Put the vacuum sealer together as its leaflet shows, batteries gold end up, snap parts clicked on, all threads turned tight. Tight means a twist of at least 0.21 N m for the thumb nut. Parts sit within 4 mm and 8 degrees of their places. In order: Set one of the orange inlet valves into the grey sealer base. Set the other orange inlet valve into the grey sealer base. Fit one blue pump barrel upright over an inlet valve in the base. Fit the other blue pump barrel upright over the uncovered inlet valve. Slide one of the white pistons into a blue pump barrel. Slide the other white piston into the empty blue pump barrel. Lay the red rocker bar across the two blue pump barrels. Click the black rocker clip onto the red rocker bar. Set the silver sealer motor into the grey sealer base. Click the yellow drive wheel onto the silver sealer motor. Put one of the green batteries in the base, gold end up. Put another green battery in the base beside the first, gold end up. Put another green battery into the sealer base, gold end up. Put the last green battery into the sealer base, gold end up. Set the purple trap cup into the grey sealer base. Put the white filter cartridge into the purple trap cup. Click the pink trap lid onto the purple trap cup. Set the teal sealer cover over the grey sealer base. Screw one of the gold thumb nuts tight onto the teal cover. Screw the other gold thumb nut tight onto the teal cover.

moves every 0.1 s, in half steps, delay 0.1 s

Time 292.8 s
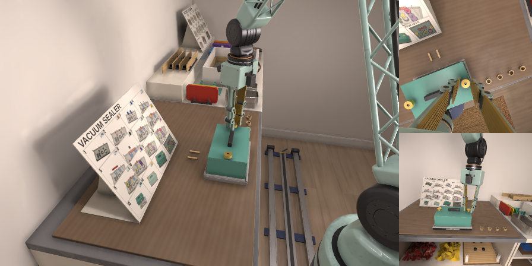C533 R537630473500600500553500585036e577459404

R500500500500416500500
R500500500500416500500
R500500500500416500500
R500500500500416500500
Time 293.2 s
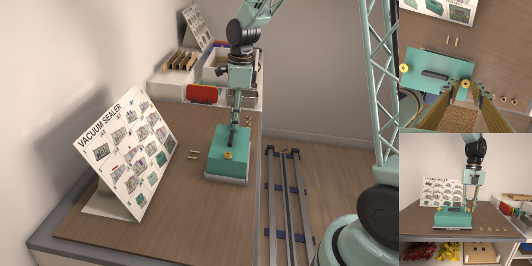C533 R537630473500600500493500600036e577459403

R500500500498416499500
R500500500498414499500
R500500500499414502500
R500500500499416502500
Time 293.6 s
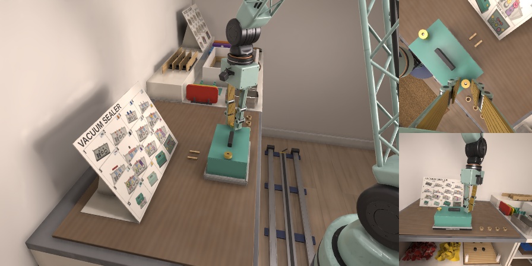C533 R537630473501600500436501577036e577459404

R500500500500416500500
R500500500500416500500
R500500500500416500500
R500500500500416500500
